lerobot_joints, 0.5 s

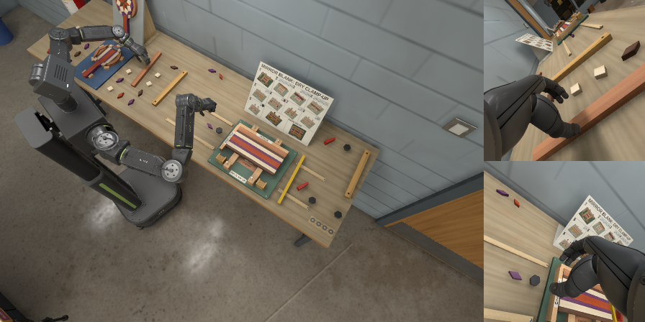R joints 80 68 -64 115 67 -81 45, 522 -290 231, -1 0 -100, 100 -1 -1, 41, tips 13 13 105, 20 66 105, 5 66 106, -8 33 56, -18 33 50. L joints 89 71 -109 82 143 -53 -83, 508 346 66, 6 -16 -98, -37 91 -18, 47, tips 13 -9 104, 20 -69 105, 5 -69 105, -9 -34 55, -18 -33 50. Torso joints 734. Base. Camera 157 -966 1355, 26 30 -92, 75 -66 0
{"right_j1.pos": 79.8, "right_j2.pos": 67.6, "right_j3.pos": -63.6, "right_j4.pos": 114.5, "right_j5.pos": 67.4, "right_j6.pos": -80.9, "right_j7.pos": 45.0, "right_grip.pos": 50, "right_thumb_x.pos": 12.6, "right_thumb_y.pos": 12.8, "right_thumb_z.pos": 104.6, "right_index_x.pos": 19.8, "right_index_y.pos": 65.7, "right_index_z.pos": 104.9, "right_middle_x.pos": 5.2, "right_middle_y.pos": 66.2, "right_middle_z.pos": 105.6, "right_ring_x.pos": -8.4, "right_ring_y.pos": 33.3, "right_ring_z.pos": 55.8, "right_little_x.pos": -17.8, "right_little_y.pos": 32.9, "right_little_z.pos": 49.8, "left_j1.pos": 88.7, "left_j2.pos": 71.1, "left_j3.pos": -108.8, "left_j4.pos": 82.3, "left_j5.pos": 143.1, "left_j6.pos": -52.8, "left_j7.pos": -83.2, "left_grip.pos": 59, "left_thumb_x.pos": 12.7, "left_thumb_y.pos": -9.5, "left_thumb_z.pos": 104.5, "left_index_x.pos": 19.8, "left_index_y.pos": -69.5, "left_index_z.pos": 105.1, "left_middle_x.pos": 5.5, "left_middle_y.pos": -69.2, "left_middle_z.pos": 105.2, "left_ring_x.pos": -8.5, "left_ring_y.pos": -34.3, "left_ring_z.pos": 55.2, "left_little_x.pos": -18.1, "left_little_y.pos": -33.0, "left_little_z.pos": 50.0, "t1.pos": 733.9, "forward.pos": 0.0, "left.pos": 0.0, "turn_left.pos": 0.0}

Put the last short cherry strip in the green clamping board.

{"right_j1.pos": 79.8, "right_j2.pos": 67.5, "right_j3.pos": -63.5, "right_j4.pos": 114.4, "right_j5.pos": 67.3, "right_j6.pos": -81.0, "right_j7.pos": 45.0, "right_grip.pos": 50, "right_thumb_x.pos": 12.7, "right_thumb_y.pos": 12.7, "right_thumb_z.pos": 104.8, "right_index_x.pos": 19.8, "right_index_y.pos": 65.7, "right_index_z.pos": 104.9, "right_middle_x.pos": 5.2, "right_middle_y.pos": 66.1, "right_middle_z.pos": 105.7, "right_ring_x.pos": -8.5, "right_ring_y.pos": 33.3, "right_ring_z.pos": 55.7, "right_little_x.pos": -17.6, "right_little_y.pos": 32.9, "right_little_z.pos": 49.8, "left_j1.pos": 86.4, "left_j2.pos": 70.1, "left_j3.pos": -111.0, "left_j4.pos": 81.6, "left_j5.pos": 145.9, "left_j6.pos": -49.8, "left_j7.pos": -87.3, "left_grip.pos": 49, "left_thumb_x.pos": 12.6, "left_thumb_y.pos": -14.5, "left_thumb_z.pos": 104.5, "left_index_x.pos": 19.8, "left_index_y.pos": -65.5, "left_index_z.pos": 105.1, "left_middle_x.pos": 5.5, "left_middle_y.pos": -65.2, "left_middle_z.pos": 105.2, "left_ring_x.pos": -8.6, "left_ring_y.pos": -34.3, "left_ring_z.pos": 54.6, "left_little_x.pos": -17.9, "left_little_y.pos": -33.0, "left_little_z.pos": 50.1, "t1.pos": 733.9, "forward.pos": -0.1, "left.pos": -0.2, "turn_left.pos": 0.0}
